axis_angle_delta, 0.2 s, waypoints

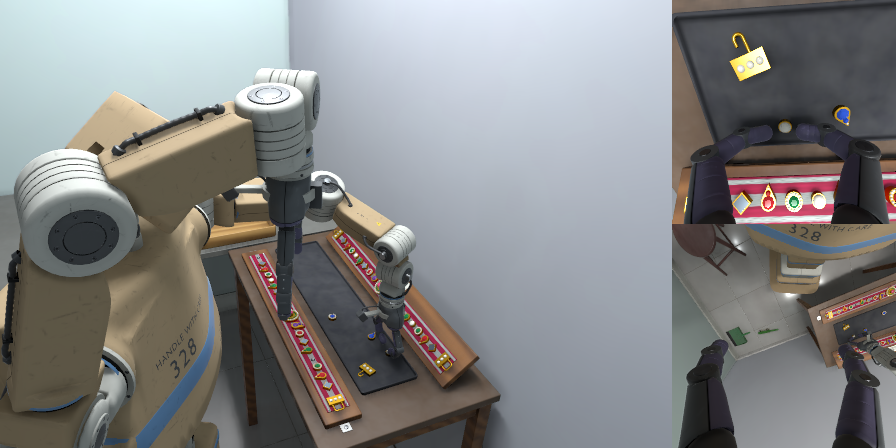R 280 -98 540, 0 0 -100, 0 100 0, 126, tips 0 -74 146, 0 74 147. L 459 336 25, -1 0 -100, -42 91 0, 24, tips 0 21 130, 0 -20 130. Base. Camera 357 -689 947, -3 87 -49, 100 4 2

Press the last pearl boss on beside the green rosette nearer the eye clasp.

right position: 0.0 0.0 0.0; rotation: 0.90 -0.42 -0.08 0.1
left position: 0.6 0.4 -1.1; rotation: 0.51 -0.64 0.57 0.6; gripper: 2.4; thumb: 0.0 0.0 -0.1; index: 0.0 0.0 0.0
base: 0.0 0.0 0.0
